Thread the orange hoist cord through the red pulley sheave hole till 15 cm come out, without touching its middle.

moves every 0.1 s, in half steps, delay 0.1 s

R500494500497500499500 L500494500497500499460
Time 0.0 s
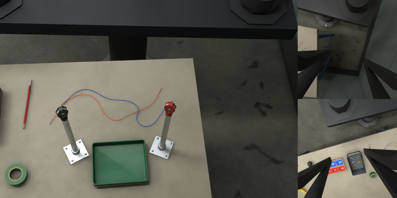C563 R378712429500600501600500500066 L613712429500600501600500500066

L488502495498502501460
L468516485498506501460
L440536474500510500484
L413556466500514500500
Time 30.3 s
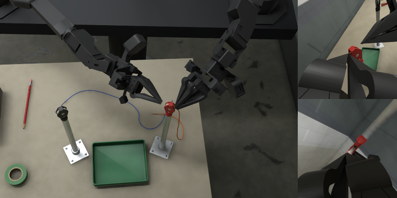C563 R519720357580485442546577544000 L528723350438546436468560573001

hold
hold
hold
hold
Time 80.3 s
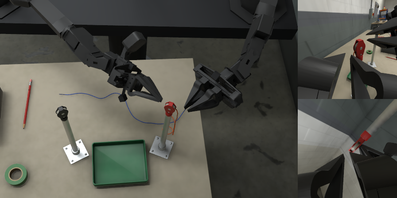C563 R518717357580484442547577543012 L535727350425518436443533575011

hold
hold
hold
hold
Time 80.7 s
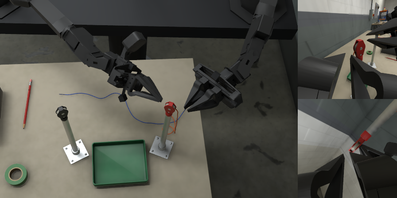C563 R518717357580484442547577543012 L535727350425517436443532575011

hold
hold
hold
hold
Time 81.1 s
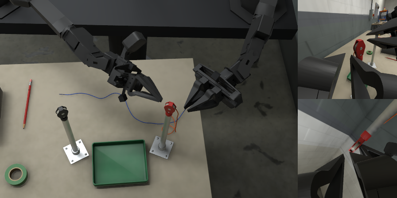C563 R518717357580484442547577543012 L535727350425517436443532575011

hold
hold
hold
hold
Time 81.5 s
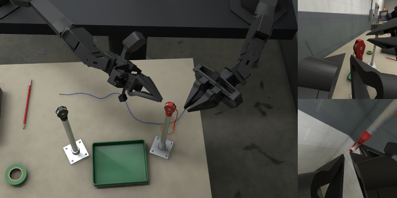C563 R518717357580484442547577543012 L535727350425517436443532575011

hold
hold
hold
hold
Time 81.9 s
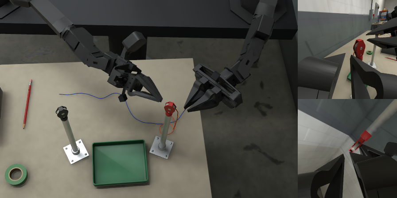C563 R518717357580484442547577543012 L535727350425517436443532575011

hold
hold
hold
hold
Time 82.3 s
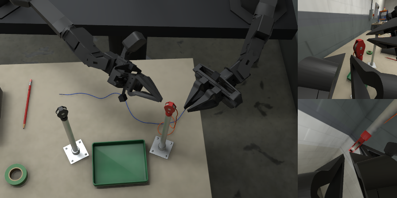C563 R518717357580484442547577543012 L535727350425517436443532575011

hold
hold
hold
hold
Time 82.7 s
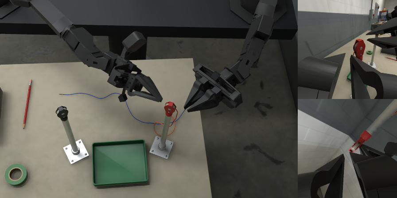C563 R518717357580484442547577543012 L535727350425517436443532575011

hold
hold
hold
hold
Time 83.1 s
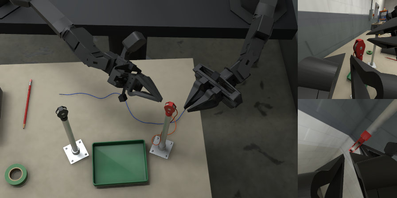C563 R518717357580484442547577543012 L535727350425517436443532575011

hold
hold
hold
hold
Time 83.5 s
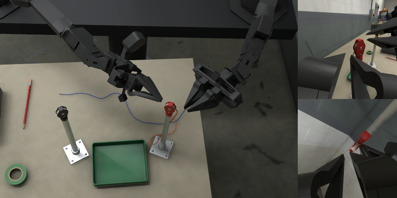C563 R518717357580484442547577543012 L535727350425517436443532575011

hold
hold
hold
hold
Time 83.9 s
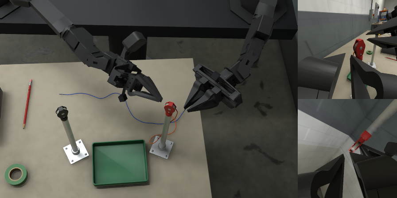C563 R518717357580484442547577543012 L535727350425517436443532575011

hold
hold
hold
hold
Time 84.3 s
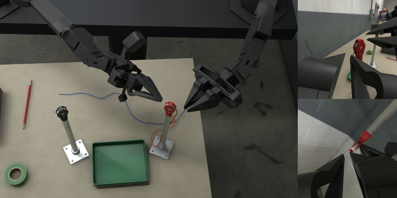C563 R518717357580484442547577543012 L535727350425517436443532575011

hold
hold
hold
L494490501
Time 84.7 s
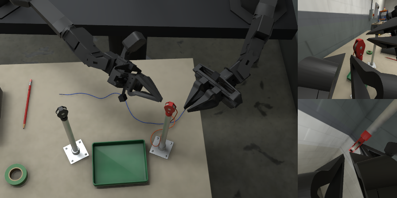C563 R518717357580484442547577543012 L535727350425517436443532575011

L491494500499500503500
L485500501
L480502501
L478498500496500502500
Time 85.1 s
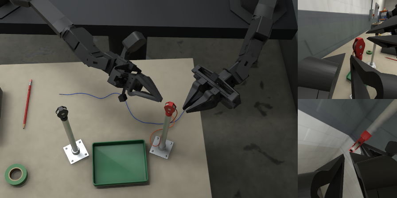C563 R518717357580484442547577543012 L534729350425518436443531576011

L478494496
L478488493
L481484489
L486480489
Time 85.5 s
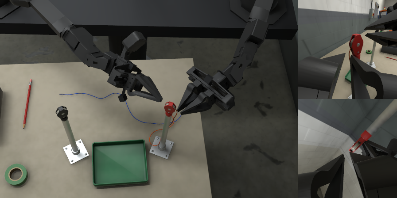C563 R518717357580484442547577543012 L531731350425518436443531576011

L488480490495498503500
hold
hold
hold
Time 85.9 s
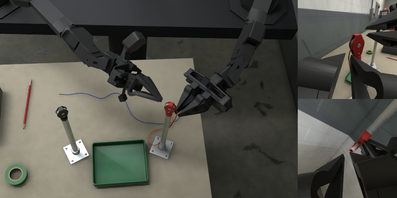C563 R518717357580484442547577543012 L530731349426518435442532575011

L496476497
hold
hold
hold
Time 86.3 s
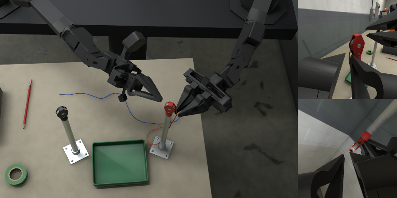C563 R518717357580484442547577543012 L530731349426518435442532575011

hold
hold
hold
hold
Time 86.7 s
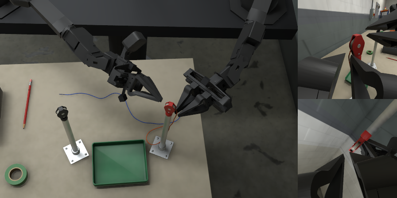C563 R518717357580484442547577543012 L530731349426518435442532575011

hold
hold
hold
hold
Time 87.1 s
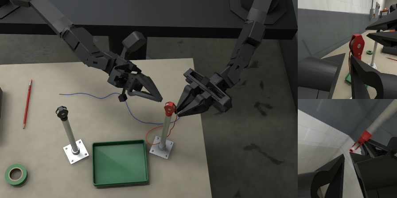C563 R518717357580484442547577543012 L530731349426518435442532575011

hold
hold
hold
hold
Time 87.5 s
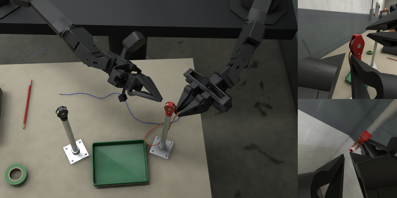C563 R518717357580484442547577543012 L530731349426518435442532575011

L496478497496500502495
hold
hold
L497478499495502503497
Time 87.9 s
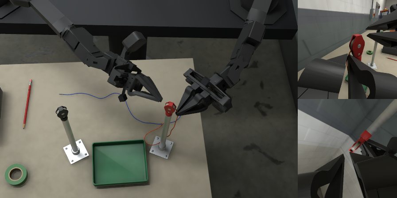C563 R518717357580484442547577543012 L530731349426518435442531575002

hold
L497476499495502503506
hold
hold
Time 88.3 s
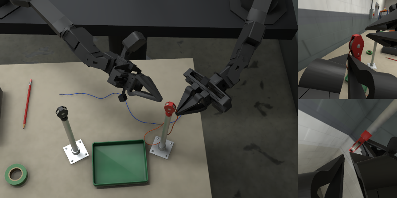C563 R518717357580484442547577543012 L529731349425517436442532575002

L499478498496500502497
hold
L498478496495500503506
hold
